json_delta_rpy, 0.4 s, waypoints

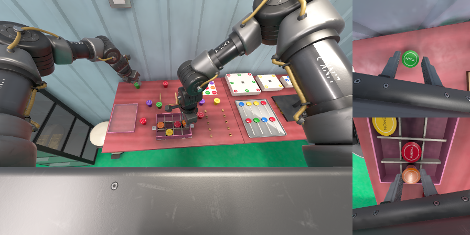R 410 -50 55, 0 0 -100, 94 33 0, 36. L 703 259 46, 32 -10 -94, -31 -95 0, 45. Base. Head 0 60. Camera 118 0 598, 50 0 -86, 0 -100 0

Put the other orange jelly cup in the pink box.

{"right": {"position": {"x": -0.8, "y": 0.1, "z": -12.2}, "grip": 0.46}, "left": {"position": {"x": -0.2, "y": 0.5, "z": -7.7}, "rotation": {"roll": 0.0, "pitch": -0.1, "yaw": 0.0}, "grip": 0.37}}
